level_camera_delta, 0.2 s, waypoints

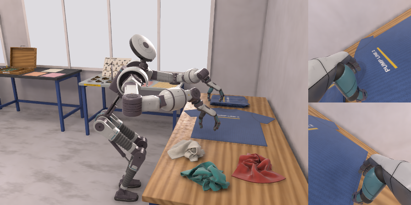R 368 700 1608, 0 100 0, 97 0 -25, 70, tips 22 13 153, 30 103 155, 6 104 155. L 536 681 2158, 0 100 0, -98 0 18, 70, tips 21 -13 153, 30 -103 154, 6 -103 154. Base. Camera 1587, 0 31 95, 100 0 0

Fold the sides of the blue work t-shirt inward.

R500540500500500500501m500500500 L490555525500504500501t500500500i500500500m500500500
